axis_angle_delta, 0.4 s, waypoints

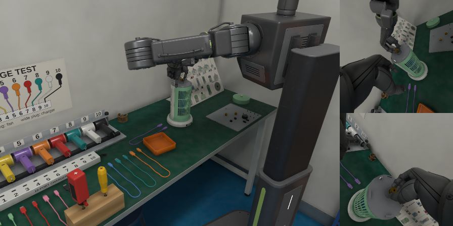R 541 103 1066, 0 -1 -100, 89 46 -1, 12, tips 13 27 105, 19 53 105, 5 50 105, -8 35 50, -18 34 45. L 430 204 1096, 0 -2 -100, -86 50 -1, 23, tips 13 -15 104, 13 -64 105, 6 -37 62, -8 -33 55, -18 -33 50. Base. Camera -588 836 1582, 76 -45 -48, -50 -87 2

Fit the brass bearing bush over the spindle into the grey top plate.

right position: 0.0 -0.1 -0.3; gripper: 0.0; thumb: -0.2 0.5 -0.1; index: 0.0 -0.3 -0.1; middle: 0.0 -0.2 0.0; ring: 0.0 0.0 0.0; little: 0.0 0.0 0.0
left position: 0.0 0.0 0.0; rotation: 0.47 0.88 0.02 0.1; gripper: 2.3; thumb: 0.0 0.0 0.0; index: 0.0 0.0 0.0; middle: 0.0 0.0 0.0; ring: 0.0 0.0 0.0; little: 0.0 0.0 -0.1
base: 0.0 0.0 0.0
